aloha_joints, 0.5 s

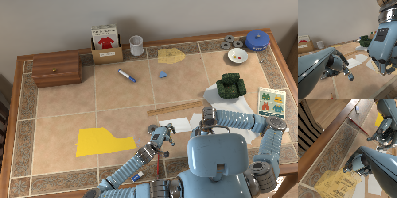R joints 63 46 -55 119 76 -95 -3, 383 -73 45, -13 -66 -74, 5 74 -67, 0, tips 18 80 126, 18 95 128, 7 69 81, -10 64 58, -22 62 51. L joints 14 62 -28 134 30 -36 65, 450 81 61, -6 -54 -84, -96 26 -10, 21, tips 17 -57 128, 16 -121 127, 7 -69 82, -9 -63 72, -20 -61 63. Torso joints 305. Camera -344 242 1575, 57 -4 -82, -12 -99 -4
[0.236, 1.087, -0.497, 2.343, 0.532, -0.626, 1.132, 0.19, 0.017, -0.057, 0.128, 0.016, -0.121, 0.127, 0.007, -0.069, 0.082, -0.009, -0.063, 0.072, -0.020, -0.061, 0.063, 1.106, 0.803, -0.952, 2.085, 1.327, -1.667, -0.045, 0.00, 0.018, 0.080, 0.126, 0.018, 0.095, 0.128, 0.007, 0.069, 0.081, -0.010, 0.064, 0.058, -0.022, 0.062, 0.051, 0.305]

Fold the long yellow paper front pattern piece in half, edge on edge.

[0.235, 1.086, -0.497, 2.343, 0.531, -0.626, 1.132, 0.19, 0.015, -0.057, 0.127, 0.016, -0.121, 0.127, 0.007, -0.068, 0.081, -0.009, -0.063, 0.072, -0.020, -0.061, 0.062, 1.109, 0.786, -0.966, 2.076, 1.313, -1.669, -0.032, 0.00, 0.017, 0.087, 0.123, 0.020, 0.085, 0.124, 0.008, 0.068, 0.077, -0.010, 0.064, 0.058, -0.021, 0.062, 0.051, 0.305]
